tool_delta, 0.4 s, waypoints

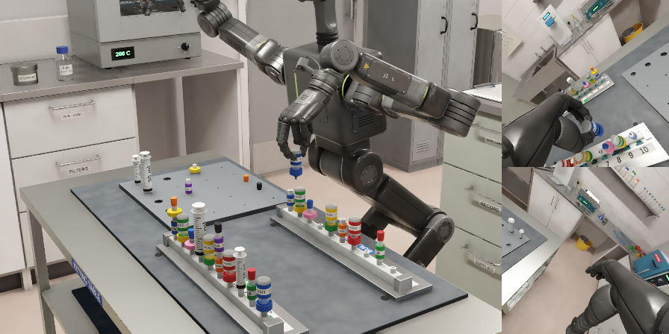R -270 261 2210, 0 100 0, -87 0 -50, 96, tips 15 -12 123, 21 106 124, 4 106 125, -13 107 122, -28 104 102. L 86 477 1439, 0 100 -3, 82 1 57, 15, tips 15 -32 124, 24 -62 125, 6 -61 125, -10 -43 56, -22 -42 51. Base. Camera 1534, -1 33 94, 100 2 0

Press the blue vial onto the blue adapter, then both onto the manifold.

R500500500500500500500 L395498489501500499486t503472489i498513495m499514493r500500500l500500500 B500500500
